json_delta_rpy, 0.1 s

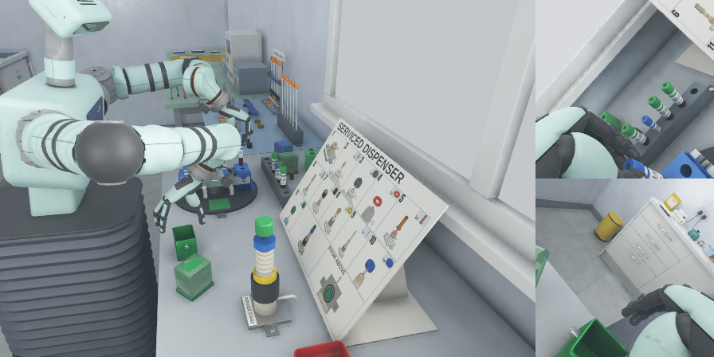R 327 -284 81, 0 0 -100, -99 -13 0, 74, tips 13 -4 105, 18 83 106, 3 83 106. L 497 6 153, 3 -1 -100, -100 -4 -3, 8, tips 13 -27 104, 18 -48 106, 3 -48 105. Base. Camera 384 -1005 544, 17 88 -45, 98 -19 -1

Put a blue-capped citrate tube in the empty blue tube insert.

{"right": {"grip": 0.91}, "left": {"position": {"x": 0.0, "y": -0.2, "z": -9.2}, "grip": 0.00}}
